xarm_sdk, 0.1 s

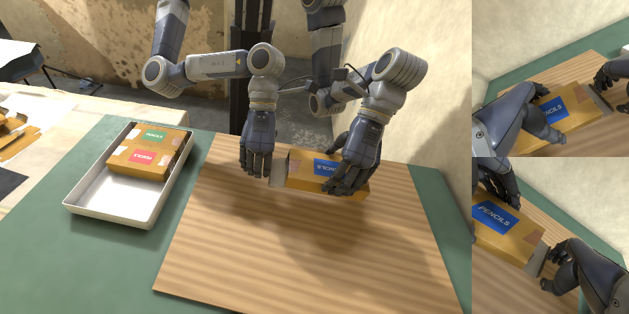R 478 131 110, -4 9 -99, 100 0 -4, 42, tips 15 18 124, 21 75 126, 4 75 125, -12 76 121, -28 78 109. L 495 273 143, -5 -29 -95, -100 1 5, 86, tips 15 5 125, 21 -96 126, 4 -97 126, -13 -96 121, -28 -97 106. Base. Camera 868 125 547, -67 -12 -74, -20 98 3
right.set_servo_cartesian([477.6, 131.3, 109.8, -177.5, -5.4, 89.9])
right.set_gripper_position(370)
right.move_thumb(14.6, 18.4, 124.2)
right.move_index(20.7, 75.0, 125.7)
right.move_middle(3.9, 75.2, 125.4)
right.move_ring(-12.2, 76.0, 121.5)
right.move_little(-27.6, 77.8, 109.5)
left.set_servo_cartesian([494.8, 273.3, 142.6, 176.8, -17.1, -89.4])
left.set_gripper_position(766)
left.move_thumb(15.1, 5.3, 124.6)
left.move_index(20.8, -95.7, 125.5)
left.move_middle(4.1, -96.8, 126.2)
left.move_ring(-12.8, -96.3, 121.4)
left.move_little(-27.6, -96.9, 106.0)
base.move(0.0, 0.0, 0.0)

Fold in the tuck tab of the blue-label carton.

right.set_servo_cartesian([477.3, 132.9, 110.1, -177.6, -5.4, 89.9])
right.set_gripper_position(369)
right.move_thumb(14.6, 18.4, 124.6)
right.move_ring(-13.0, 75.5, 121.4)
right.move_little(-27.7, 77.7, 109.4)
left.set_servo_cartesian([494.7, 273.3, 143.0, 176.8, -17.2, -89.4])
left.set_gripper_position(633)
left.move_thumb(14.8, -10.1, 126.7)
left.move_index(20.3, -83.9, 126.7)
left.move_middle(4.1, -94.2, 126.5)
left.move_ring(-12.7, -94.1, 121.8)
left.move_little(-27.6, -101.4, 104.3)
base.move(0.0, 0.2, 0.0)
